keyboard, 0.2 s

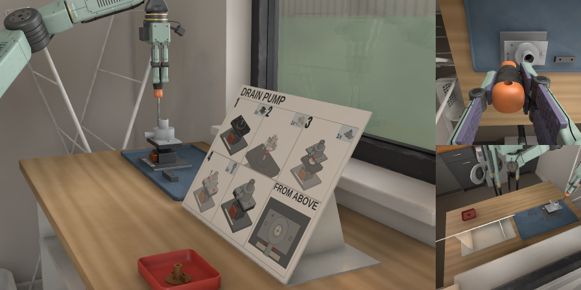R -170 152 1568, 0 100 0, 41 0 -91, 31. Base. Camera 403, 0 22 98, 100 0 0

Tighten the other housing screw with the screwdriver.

> a1 q25 x31
